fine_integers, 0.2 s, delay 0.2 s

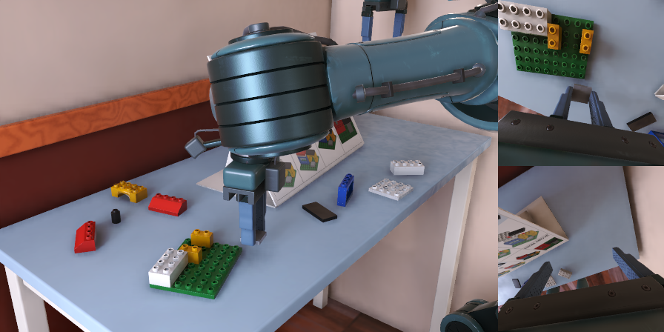R 539 -238 246, -1 1 -100, 0 -100 -1, 110. L 312 359 42, 0 -1 -100, 48 -88 1, 31. Base. Camera -191 785 414, 71 -59 -37, -64 -77 0
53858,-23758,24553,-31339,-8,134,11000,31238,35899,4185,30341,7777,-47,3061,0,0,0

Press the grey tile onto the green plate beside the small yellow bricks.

53859,-23756,24555,-31342,-7,133,11000,33445,40550,3544,29990,9064,-59,0,-14,20,3
